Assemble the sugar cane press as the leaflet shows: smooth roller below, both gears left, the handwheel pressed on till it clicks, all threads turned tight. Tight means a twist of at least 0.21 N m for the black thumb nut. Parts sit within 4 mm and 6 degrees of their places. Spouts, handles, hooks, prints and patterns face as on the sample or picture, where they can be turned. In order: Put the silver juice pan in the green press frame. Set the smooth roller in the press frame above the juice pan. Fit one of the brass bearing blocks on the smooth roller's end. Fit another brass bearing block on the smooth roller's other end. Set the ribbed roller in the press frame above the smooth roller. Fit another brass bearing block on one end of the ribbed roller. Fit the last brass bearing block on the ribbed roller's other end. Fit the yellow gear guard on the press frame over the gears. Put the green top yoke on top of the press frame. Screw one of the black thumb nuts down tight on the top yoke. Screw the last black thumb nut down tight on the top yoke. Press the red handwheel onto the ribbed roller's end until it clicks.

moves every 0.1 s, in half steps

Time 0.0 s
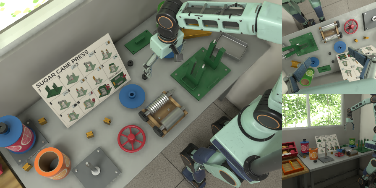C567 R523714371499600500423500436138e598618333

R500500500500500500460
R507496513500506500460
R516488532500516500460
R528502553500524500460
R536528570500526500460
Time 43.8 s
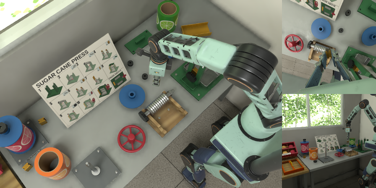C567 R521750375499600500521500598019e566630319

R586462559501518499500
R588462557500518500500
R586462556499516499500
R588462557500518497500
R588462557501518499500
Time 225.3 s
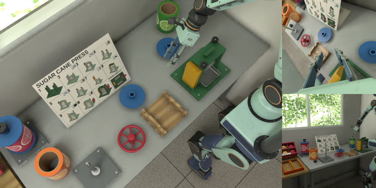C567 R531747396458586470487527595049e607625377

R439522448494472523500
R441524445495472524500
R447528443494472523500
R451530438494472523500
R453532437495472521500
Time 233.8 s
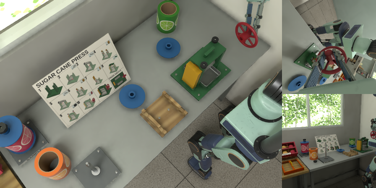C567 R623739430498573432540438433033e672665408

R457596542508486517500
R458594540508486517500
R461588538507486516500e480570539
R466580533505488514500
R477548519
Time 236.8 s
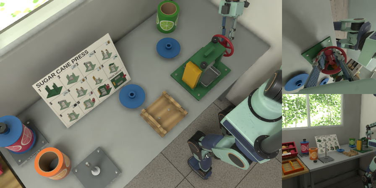C567 R606765436499577436558448437033e663681420

R499498499
hold
hold
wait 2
R500498500
R501498501
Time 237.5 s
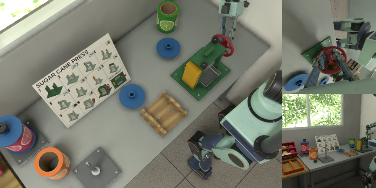C567 R606765436498577436558448437033e663682420

R506498506
R508498509
R500500500499500501500
R500498500
hold
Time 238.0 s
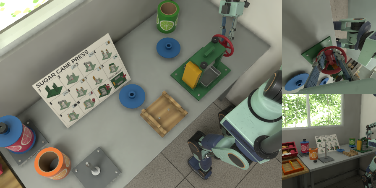C567 R606765436498576435558448437033e663682420

hold
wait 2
R500500500500498500525
R500500500499498501500
hold
hold
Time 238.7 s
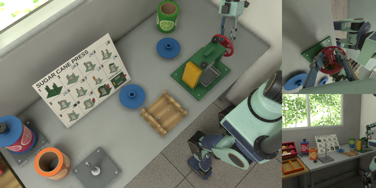C567 R606765436498576435559448438048e663682421

hold
hold
hold
R501486513
R501466530
R501452541
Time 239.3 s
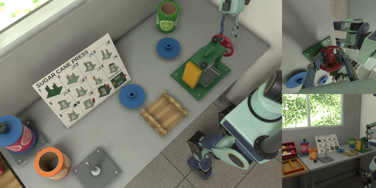C567 R606763438498576435559448438058e661681421

R501446544
R501440538
R501442524
R500458511
R500482503
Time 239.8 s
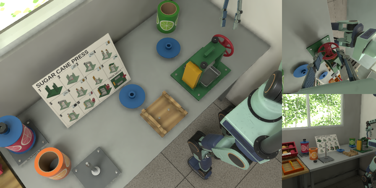C567 R606747447498576435559449438058e656676421

hold
hold
hold
hold
hold
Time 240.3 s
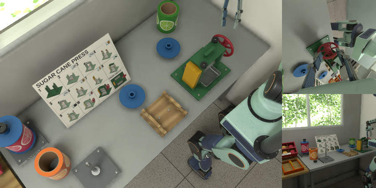C567 R606747447498576435559448438058e656676421

hold
hold
hold
hold
hold
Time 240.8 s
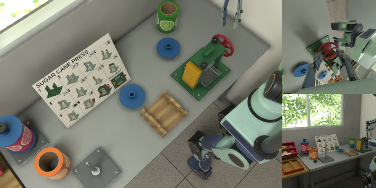C567 R606747447498576435559448438058e656676421

done
